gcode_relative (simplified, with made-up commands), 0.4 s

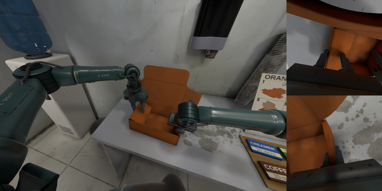R 455 -73 22, 43 -5 -90, -14 -99 -1, 10. L 470 143 80, -2 -13 -99, -12 -98 13, 41. Base. Head 15 35. Camera 112 23 439, 79 21 -58, 26 -97 0

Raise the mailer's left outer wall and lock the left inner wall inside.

T1 G91 G1 X0.0 Y0.0 Z0.0 A0.0 B0.0 C0.0 S9.1
T2 G91 G1 X0.2 Y5.8 Z-27.8 A6.4 B-0.7 C0.1 S31.6
